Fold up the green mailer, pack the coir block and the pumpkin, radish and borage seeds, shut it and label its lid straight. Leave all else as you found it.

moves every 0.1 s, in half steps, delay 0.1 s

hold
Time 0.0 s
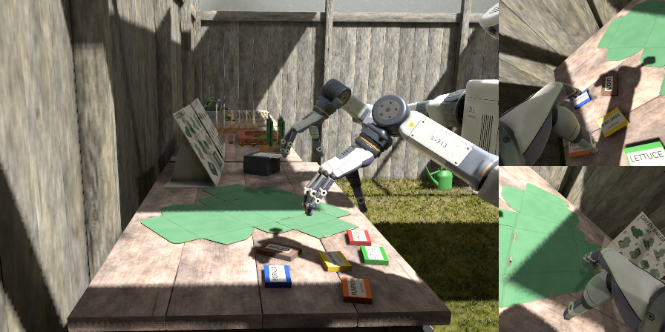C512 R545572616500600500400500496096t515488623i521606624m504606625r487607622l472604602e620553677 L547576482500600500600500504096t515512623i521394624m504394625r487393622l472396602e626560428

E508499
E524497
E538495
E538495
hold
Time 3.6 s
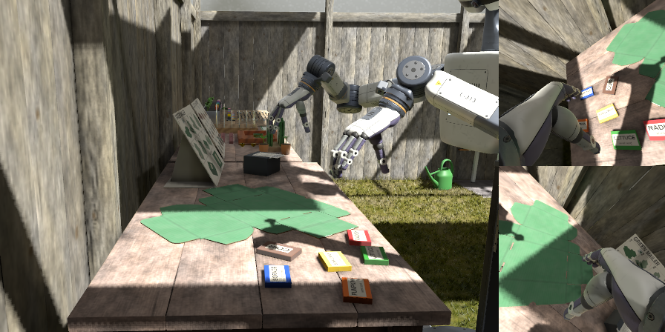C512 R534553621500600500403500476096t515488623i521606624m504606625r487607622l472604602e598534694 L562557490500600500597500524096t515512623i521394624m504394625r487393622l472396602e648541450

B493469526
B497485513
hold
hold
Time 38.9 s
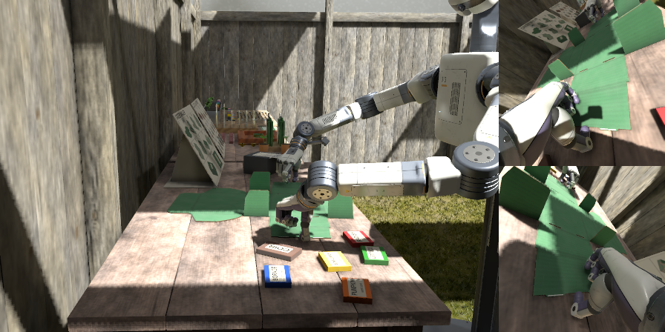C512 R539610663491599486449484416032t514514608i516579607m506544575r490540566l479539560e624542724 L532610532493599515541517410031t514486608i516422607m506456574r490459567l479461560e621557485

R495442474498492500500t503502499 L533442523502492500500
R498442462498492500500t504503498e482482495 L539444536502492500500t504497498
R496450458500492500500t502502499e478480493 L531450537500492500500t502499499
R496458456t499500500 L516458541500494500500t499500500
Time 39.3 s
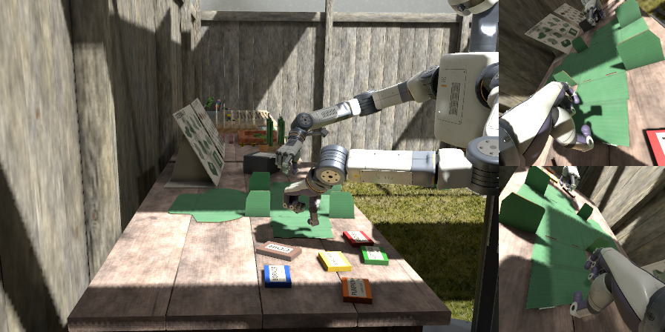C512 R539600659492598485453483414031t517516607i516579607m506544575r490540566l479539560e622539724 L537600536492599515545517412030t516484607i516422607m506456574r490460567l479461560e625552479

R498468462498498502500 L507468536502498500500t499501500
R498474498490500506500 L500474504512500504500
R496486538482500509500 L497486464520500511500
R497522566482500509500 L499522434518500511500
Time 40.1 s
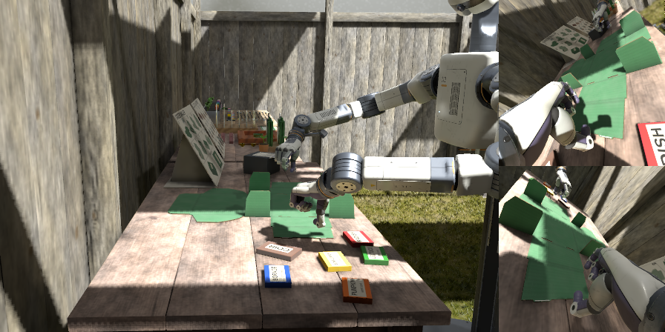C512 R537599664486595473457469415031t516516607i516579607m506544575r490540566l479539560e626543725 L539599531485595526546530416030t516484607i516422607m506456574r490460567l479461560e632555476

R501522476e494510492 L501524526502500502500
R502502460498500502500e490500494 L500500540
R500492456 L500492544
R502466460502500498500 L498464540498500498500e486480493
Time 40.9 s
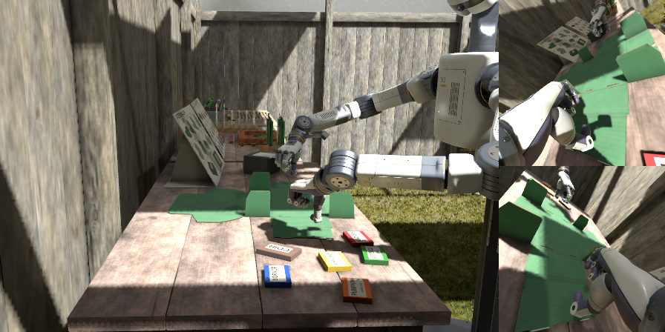C512 R537600654486595474456470415031t516516607i516579607m506544575r490540566l479539560e623541724 L539599541485595526546530416030t516484607i516422607m506456574r490460567l479461560e629554477

R500436442e476468495 L498434560
R501444432 L499444568500500500500
R499450424 L499450574
R501464418 L499464582
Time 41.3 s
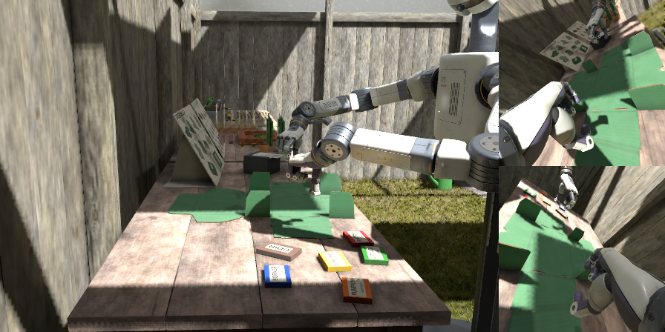C512 R537584642487596474456471415031t516516607i516579607m506544575r490540566l479539560e618535723 L538584553486596526546529416030t516484607i516422607m506456574r490460567l479461560e624550479

R501476414 L499476586
R501494414 L498494588e461500534
R501506422 L499504578e465502535
R501518472 L501518528
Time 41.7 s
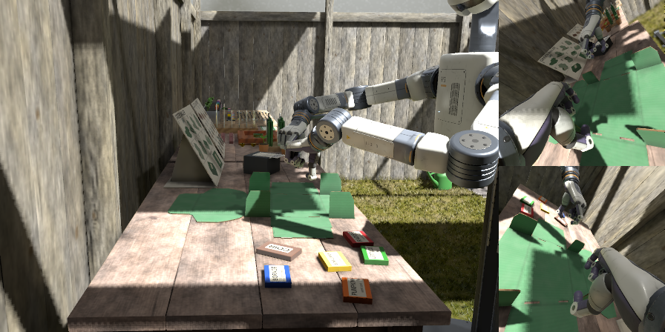C512 R538578625487596474456471415031t516516607i516579607m506544575r490540566l479539560e610534717 L538578570486596526546529416030t516484607i516422607m506456574r490460567l479461560e616550485

R499524534 L501524466
R499516582 L501516418
R500496594 L502496406
R499466576e535478533 L501468422
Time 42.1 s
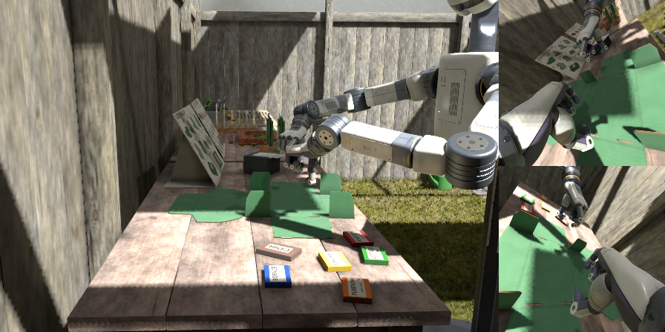C512 R538582625487596474456471415031t516516607i516579607m506544575r490540566l479539560e611536718 L538582570486596526546529416030t516484607i516422607m506456574r490460567l479461560e618551484

R498444548 L500446452
R500430512 L498430488
R500434490 L500434510
R501456486 L499456516
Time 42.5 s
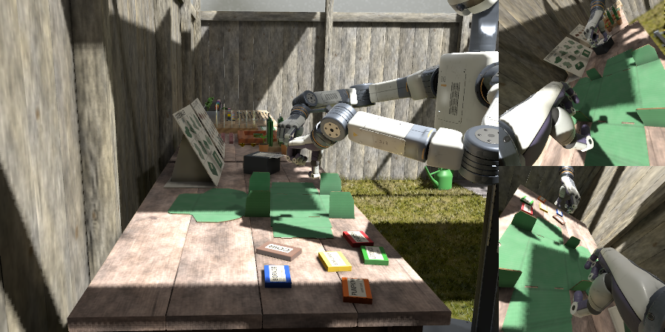C512 R537574638486595474456470415031t516516607i516579607m506544575r490540566l479539560e616531723 L538574557486596526546530416030t516484607i516422607m506456574r490460567l479461560e621546479

L500482508
hold
hold
hold
Lt501502504i500497506m500500504
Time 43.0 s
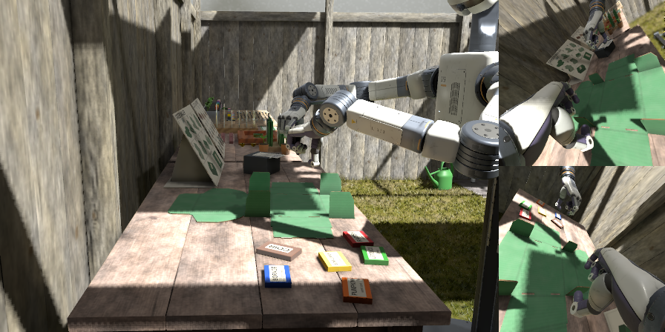C512 R538567636487596474456471415031t516516607i516579607m506544575r490540566l479539560e615530722 L538567559486596526546529416030t516484607i516422607m506456574r490460567l479461560e619544479

Lt503509512i501488514m499498521
Lt499518516i503478516m499477542
Lt498522512i506478510m500445545
Lt498518504m501447528
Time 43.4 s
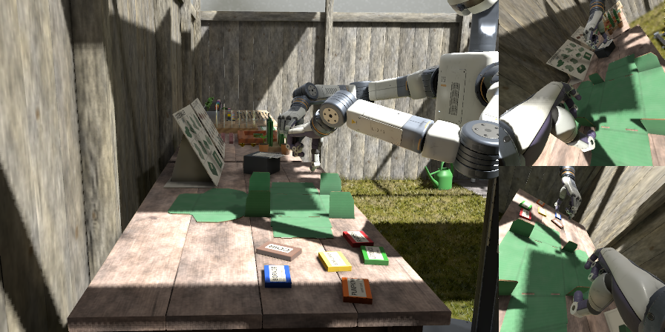C512 R538567636487596474456471415031t516516607i516579607m506544575r490540566l479539560e615530722 L538567559486596526546529416048t518493619i517408622m505453597r490460567l479461560e619544479

Li505496500m501464509
Lt500505499i503499500m501483500
hold
Lm500495499
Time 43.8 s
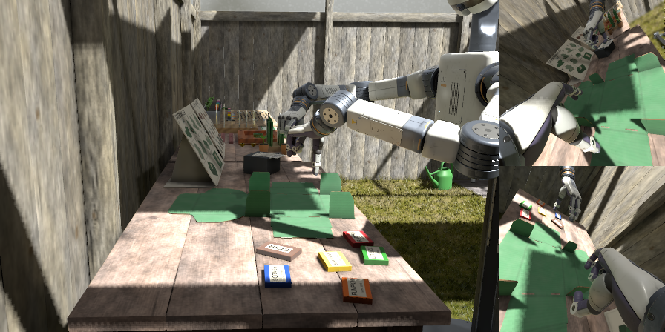C512 R538567636487596474456471415031t516516607i516579607m506544575r490540566l479539560e615530722 L538567559486596526546529416096t516512623i524395624m506397626r490460567l479461560e619544479

hold
Ri500500501
Rt501497506i500505508m500500508
Rt502489514i502515516m499507528
Rt501480516i505523515m499534546
Rt498476509i505520507m500557540
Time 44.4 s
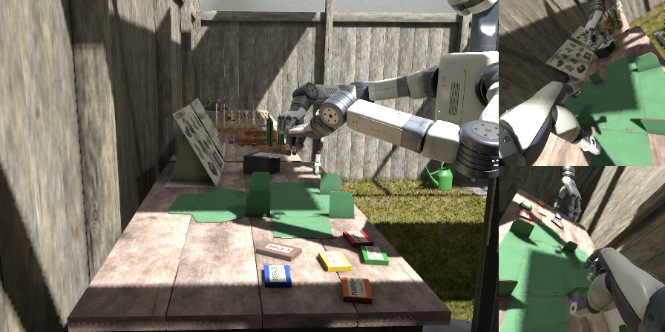C512 R538567636487596474456471415034t516514611i516582613m506543580r490540566l479539560e615530722 L538567559486596526546529416096t515513623i524394624m506394625r490460567l479461560e619544479

Rt500484503i506509501m501547522
Rt499493499i504502499m502529503
Rt499498499m501513499
hold
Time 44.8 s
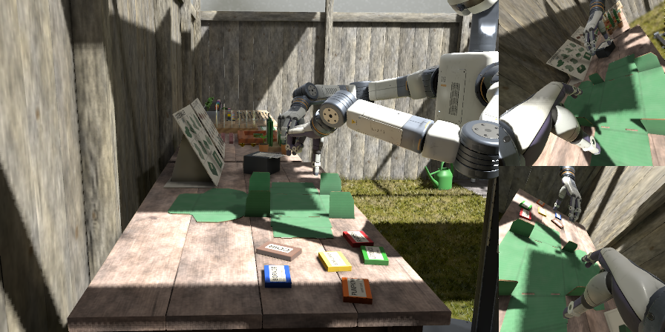C512 R538567636487596474456471415096t517489623i523604625m506598626r490540566l479539560e615530722 L538567559486596526546529416096t515513623i524394624m506394625r490460567l479461560e619544479

hold
Rt500499500
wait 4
Li498500500m499513500
Li495500500m499539491
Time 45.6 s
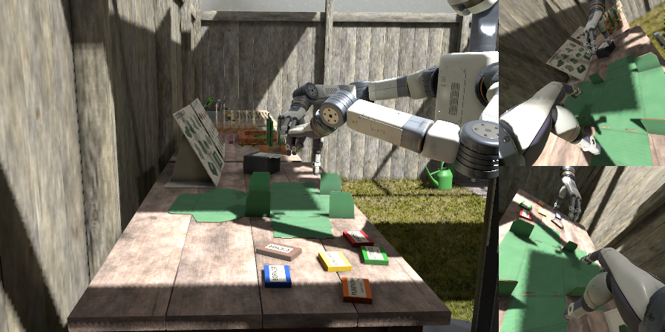C512 R538567636487596474456471415096t515488623i523601626m506606625r490540566l479539560e615530722 L538567559486596526546529416096t515513623i524394624m506394625r490460567l479461560e619544479

Li493500499m499556468
Li494500499m501546454
Li496499499m501523460
Li498499500m501506484
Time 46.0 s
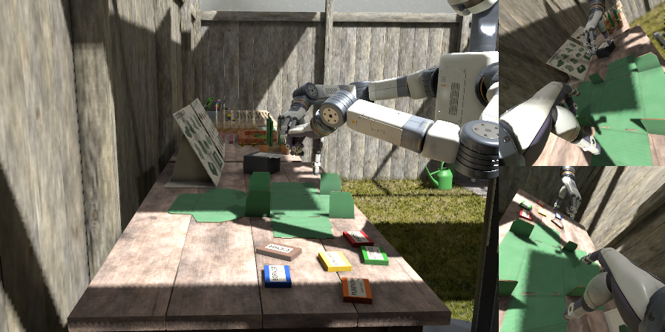C512 R538567636487596474456471415096t515488623i523601626m506606625r490540566l479539560e615530722 L538567559486596526546529416075t515513623i517395624m505450596r490460567l479461560e619544479

Lm500501493
Lm500500497
hold
hold
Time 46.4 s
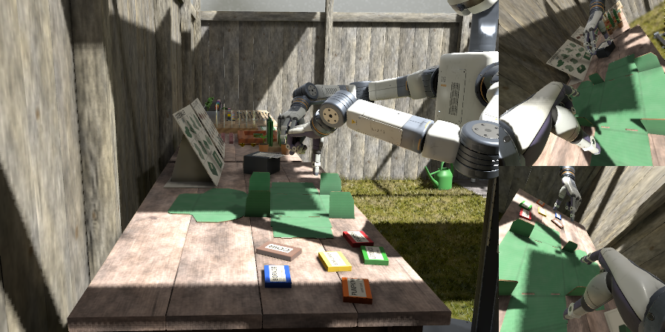C512 R538567636487596474456471415096t515488623i523601626m506606625r490540566l479539560e615530722 L538567559486596526546529416072t515513623i515394624m506456575r490460567l479461560e619544479

Ri499505498m499489501
Ri496505498m498462491
Ri493504498m499444468
Ri494504498m501453453
Rm502477460
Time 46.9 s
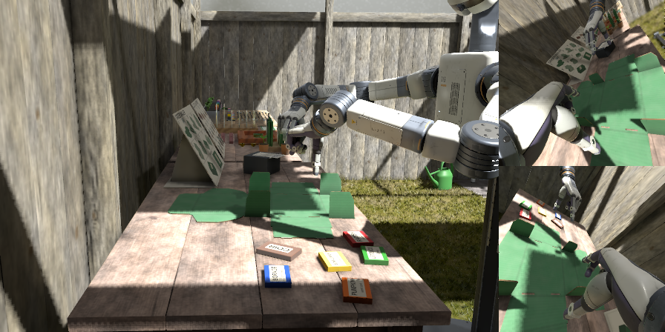C512 R538567636487596474456471415082t515488623i519602625m505567615r490540566l479539560e615530722 L538567559486596526546529416072t515513623i515394624m506456574r490460567l479461560e619544479

hold
Ri499503499
hold
hold
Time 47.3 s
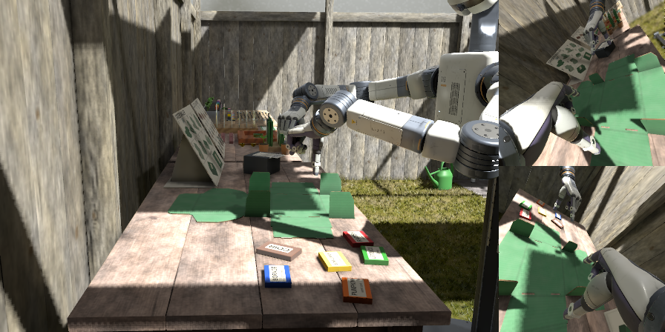C512 R538567636487596474456471415071t515488623i515603624m507544575r490540566l479539560e615530722 L538567559486596526546529416072t515513623i515394624m506456574r490460567l479461560e619544479

R500502502502500500500t500502501i500499501 L500502498t500498500i500501500
R499516516t500515501i500488501 L497516484498500500500t500488502i500512502
R501532530504502498500t500517499i500488501 L493532470496502498500t500487501i500512501
R500542540i500486495 L494542462496502498500t500487499i500515495
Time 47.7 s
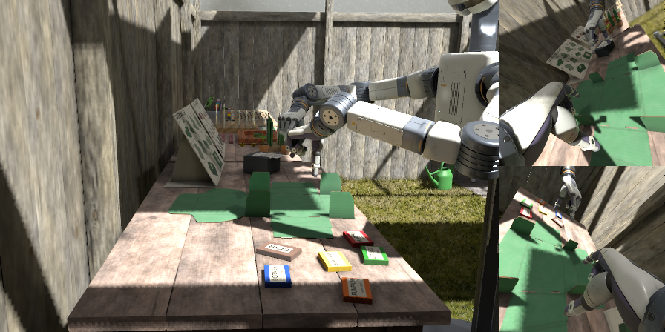C512 R538569638487596475456471415059t515496625i515597625m507544575r490540566l479539560e616530723 L538569557486596525546529416062t515506624i516401625m506456574r490460567l479461560e620545479

R500544540504502498500t500509493i500487487 L494542460496502498500t500489493i500513489
R500542540504502498500t501511486i501488483 L494544460496502498500t500488486i500513483
R502542540504502496500t501511492i500496498m500500499 L492544460496502498500t501488490i500506497r500500499
R500542540504502496500t500511496i501492499m500500497r500500498l500501498 L492544462496502498500t500489497i500509499m500500498r500500497l500500498
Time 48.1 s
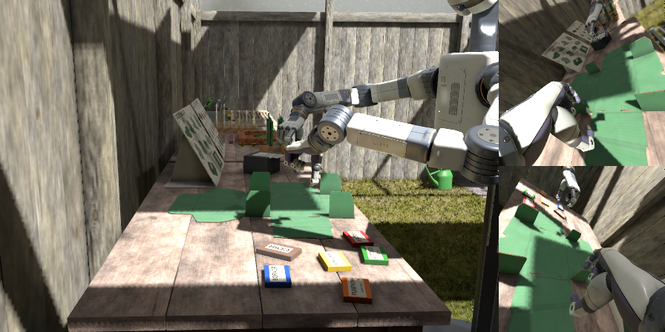C512 R538578646488597478454475415034t516513614i516579611m507544575r490540566l479539560e619532725 L537578549488597523545526414035t516489615i516420611m506456574r490460567l479461560e622547478

R500542540504502498500t500501495i500499496m499500500r500500501l501500500 L492542462496502498500t500497494i500501496m500501500r499500500l500500499
R500542540504502498500t499504496i500494495m500500499r500500499l500500499e512502506 L492542460494502498500t500496496i501504496m500500499r500500499e502502498
R500542540504502498500t500509495i501491496m500500497r500500498l500500498 L492542460494502498500t500490495i501508497m500500497r500500498l500499498e502500498
R500542540504502498500t499497501i500501500m500500501r500500501l500500501 L494542460496502498500t499502501i500499500m500500501r500500501l500500501
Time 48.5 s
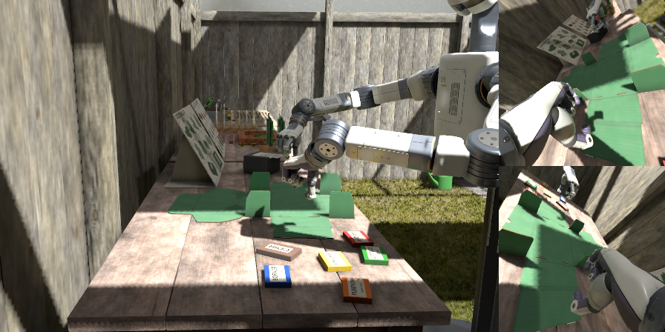C512 R538585654489597480453477415027t516518609i516576609m506544573r490540565l479539559e622534726 L535585542490597520544523413027t516482609i516424610m506457574r490460565l479461559e623548479

R500544538504504498500t500495498i499506498 L494544462496502498500t500497499i501504496m500500499r500500499l500500499
R501546536504502498500i499508499l500500502 L493548466496502498500t500507498i499493498m500500502r500500502l500500502
R501548532504502498500 L493550470496502498500
R501552524504502498500 L495552476496502498500i499494500
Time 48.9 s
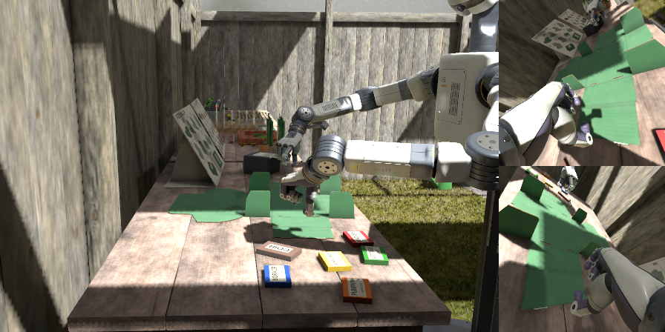C512 R538595662490598483451481415029t516516607i516578608m506544574r490540566l479539560e624535727 L534596533492598518543519412025t516481608i516425607m506457573r490460565l478461559e623550479

R499554516504502498500 L497552482
R500546510 L498546490498500500500t500501500
R502534506 L498534496
R502518502 L498518498
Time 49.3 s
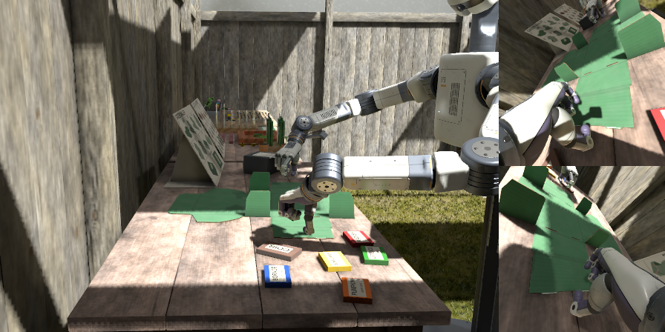C512 R538605666491599485450483415030t516516607i516578608m506544574r490540566l478539560e624539726 L533605530493598516543518411030t516484607i516422607m506457574r490460566l478461560e623554482

hold
hold
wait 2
R498512498 L500514502
R498524498 L500526504
